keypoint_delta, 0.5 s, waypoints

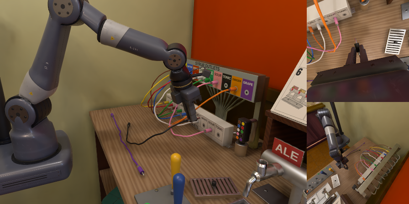R 134 293 705, 31 94 15, 42 1 -91, 13. Base. Camera 1335, 0 32 95, 100 0 0

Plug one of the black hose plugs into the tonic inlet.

R588597523508499486497498509 B500500500
